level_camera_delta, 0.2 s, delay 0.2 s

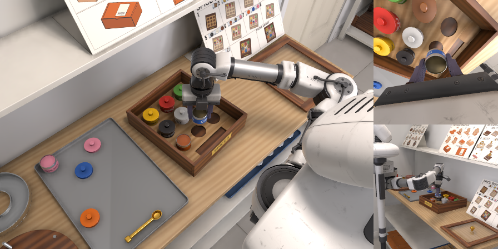R 47 854 642, -1 100 -1, 100 1 3, 49. Base. Camera 967, 1 82 58, 100 -1 0

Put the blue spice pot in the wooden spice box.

R500551500500500500490 B500500500
